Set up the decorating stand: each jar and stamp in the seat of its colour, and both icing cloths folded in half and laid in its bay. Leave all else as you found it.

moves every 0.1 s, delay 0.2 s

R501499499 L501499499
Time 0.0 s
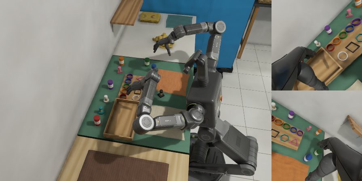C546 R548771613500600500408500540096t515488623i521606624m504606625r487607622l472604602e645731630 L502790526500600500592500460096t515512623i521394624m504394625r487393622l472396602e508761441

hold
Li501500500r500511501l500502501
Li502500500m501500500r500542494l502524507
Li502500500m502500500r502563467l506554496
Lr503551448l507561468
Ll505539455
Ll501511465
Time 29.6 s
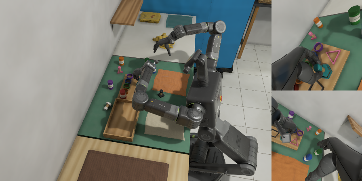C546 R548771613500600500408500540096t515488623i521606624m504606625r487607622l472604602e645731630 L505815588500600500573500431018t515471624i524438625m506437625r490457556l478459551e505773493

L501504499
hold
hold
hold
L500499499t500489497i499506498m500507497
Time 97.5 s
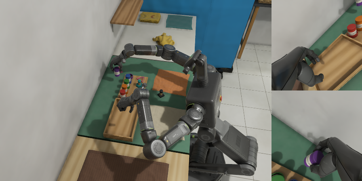C546 R463803604500600500402500522032t515520624i524568626m507568625r490542557l478541551e562774620 L483791492500600500592500461038t515479624i524427625m506426625r490459566l478461559e523776412

R544501510t503519496m499493498r500501499l500501500
R541505500
R532512496
R518518496
R508519498
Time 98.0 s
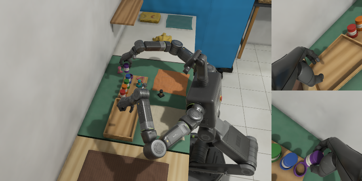C546 R482804614499600500402499521032t515520624i524568626m506568625r490543556l478542551e578776636 L484790492500600500592500461038t515479624i524427625m506426625r490459566l478461559e523776412

R502515499
R501509500
hold
hold
hold
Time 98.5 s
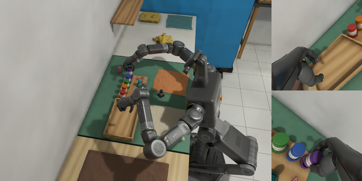C546 R486812612500600500402500521032t515520624i524568626m506567625r490543556l478542551e581780639 L483791492500600500592500461038t515479624i524427625m506426625r490459566l478461559e523776412

R501502500
R500506499
R500509499
R500509500
R501508500
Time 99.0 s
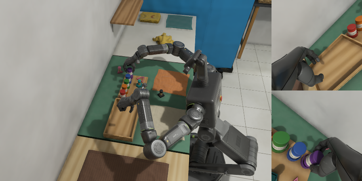C546 R486814612500600500402500521032t515520624i524568626m506567625r490543556l478542551e581781639 L484791492500600500592500461038t515479624i524427625m506426625r490459566l478461559e523776412

R501507500
hold
hold
hold
Rt502514497i499492498m500495498
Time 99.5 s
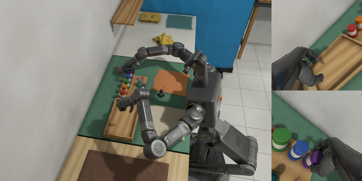C546 R486818612500600500402500521032t515520624i524568626m506567625r490543556l478542551e581783639 L484791492500600500592500461038t515479624i524427625m506426625r490459566l478461559e523776412

Rt501505499i499497499m500498499
Rt500499500i500501500m500501500
Rt500499500i500501500m500501500
Rt500499500i500502500m500502500
Rt500498500i500502500m500503500
Rt500495500i500507500m500507500r500499501l500499501
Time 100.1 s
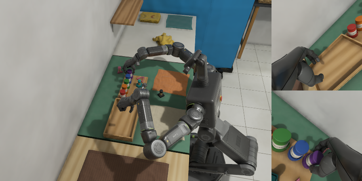C546 R486818612500600500402500521036t515518625i524570626m506569625r490543556l478542551e581783639 L484791492500600500592500461038t515479624i524427625m506426625r490459566l478461559e523776412

Rt500492500i500510500m500510500r500500503l500500503
Rt500496500r500499504l500499504
Rt500499500r500498507l501498506
hold
Rt500501500r500499504l500500502
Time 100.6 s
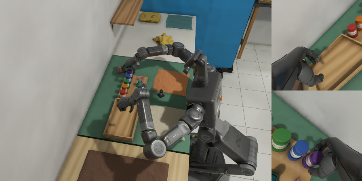C546 R486817612500600500402500521053t515512625i524580626m506579625r490542560l478541554e581783639 L484791492500600500592500461038t515479624i524427625m506426625r490459566l478461559e523776412

Rr500500502l500500502
Ri500499500r500500502
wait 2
R502493501e500494500
R501485501
R500474501
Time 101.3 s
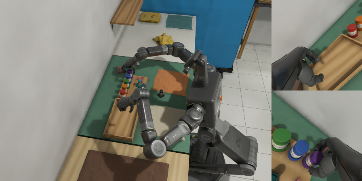C546 R486817612500600500402500521052t515513624i524580626m506580625r490540566l478540559e581783639 L484791492500600500592500461038t515479624i524427625m506426625r490459566l478461559e523776412

R498469503500502500500
R492471509500508500500
R485479515500514500500
R480488519500518500500
R479495520500519500500
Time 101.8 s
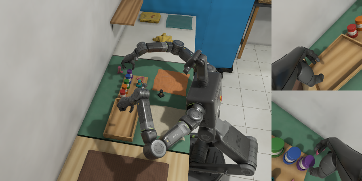C546 R484806614500600500404500528052t515513624i524580626m506580625r490540566l478540559e580777637 L484790492500600500592500461038t515479624i524427625m506426625r490459566l478461559e523776412

R479498520500519501500
R479499520500519501500
R480499520500519500500e479493477
R480501520501518500500e477493474
R482508518501517500500
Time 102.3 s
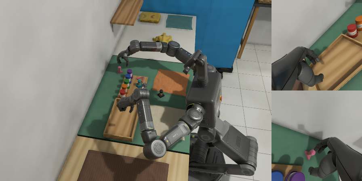C546 R473804624500600499417501556052t515513624i524580626m506580625r490540566l478540559e570774629 L484791492500600500592500461038t515479624i524427625m506426625r490459566l478461559e523776412

R484517515501515501500
R491525510500509501500
R496528505500504501500
R501526502
R501521501
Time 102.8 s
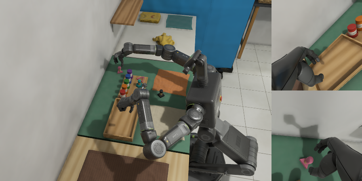C546 R465812631500600499433501574052t515513625i524580626m506580625r490540566l478540559e561774619 L483791492500600500592500461038t515479624i524427625m506426625r490459566l478461559e523776412

R502515501
R501511500
hold
hold
R502499500
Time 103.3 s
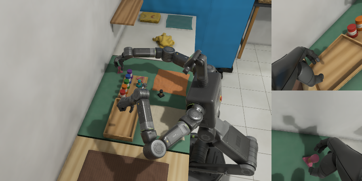C546 R465820632500600499433500574052t515513625i524580626m506580625r490540566l478540559e561780620 L484791492500600500592500461038t515479624i524427625m506426625r490459566l478461559e523776412

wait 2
Rt500505500i500494500m501495500
hold
Rt500505500i500494500m500495500
Rt500504500i500493499m500495500
Rt500504500i500493500m500495500
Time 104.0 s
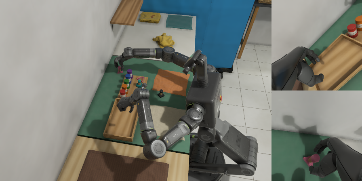C546 R465821632500600500433500574045t515516625i524576626m507576625r490540566l478540559e561780620 L484791492500600500592500461038t515479624i524427625m506426625r490459566l478461559e523776412

Rt500504500i500494500m500495500
Rt500504500i500495500m500495500
Rt500505500i500493500m500495500
Rt500505500i500494500m500495500
Rt500505500i500494500m500495500
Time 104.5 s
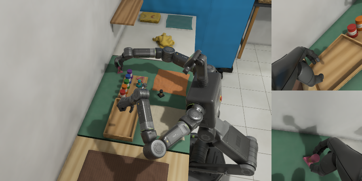C546 R465821632500600499433500574029t515522625i524566626m506568625r490540566l478540559e561780620 L484791492500600500592500461038t515479624i524427625m506426625r490459566l478461559e523776412

Rt500505500i499495500m500495500
Rt499500500i499498499m500495500
Rm500495500
Rt500507498i499494498m500499499
Rt501515496i499492498m500497498r500500498l501500498
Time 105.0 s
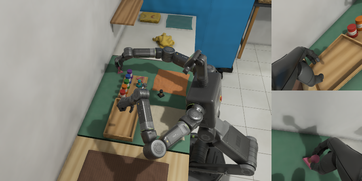C546 R465821632500600500433500574020t515526625i524561626m506562626r490540566l478540559e561780620 L484791492500600500592500461038t515479624i524427625m506426625r490459566l478461559e523776412

Rt502517496i499492498m500496498r500500497
Ri499492498m499495498l501501497
Rt502514497r500500497
Ri498491497r500500497l501500498
Rm500494497l500500498
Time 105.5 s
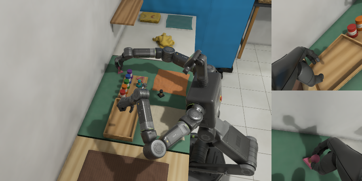C546 R465821631500600499433500574018t514528624i525560626m506562625r490540563l479540557e561780620 L484791492500600500592500461038t515479624i524427625m506426625r490459566l478461559e523776412

Rr500500497l500500498
R501498501
R501493501t503514496m500495498r500501497l500501498
R502485500
R503475500
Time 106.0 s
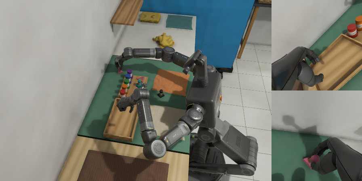C546 R465821632500600499433500574018t514527625i524560626m506561625r490540559l479540554e561780620 L484791492500600500592500461038t515479624i524427625m506426625r490459566l478461559e523776412

R505468501500499500500r500501498l500501498
R516468503500494500500e514484514
R528474505500488500500
R537484507500483500500t502515496i498490497r499502499
R540492507500482500500t502517496m500494498
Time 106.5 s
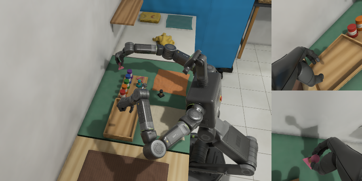C546 R468809632500600500429500571018t515527624i524560626m506561625r490542556l478542551e563775621 L483791492500600501592500461038t515479624i524427625m506426625r490459566l478461559e523776412

R541497506500481499500t502518495i498489496m500493497
R541497505500481499500t502519495i498488496
R539497503500481500500
R537498499499481500500t503519495
R533499490499481499500e531503516
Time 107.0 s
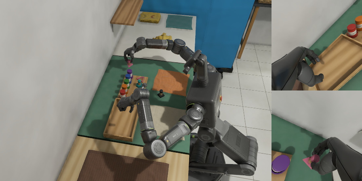C546 R487806635500600501411500546017t514528624i525560626m506561625r489543556l478542551e582776639 L484791492500600500592500461038t515479624i524427625m506426625r490459566l478461559e523776412

R528499480499482499500
R523500468500482500500
R520500461500482500500t503516495i497489496m500494497
R518501458500481500500t503514496i497490497m500495498
R518500458499481500500t503516495m500494497
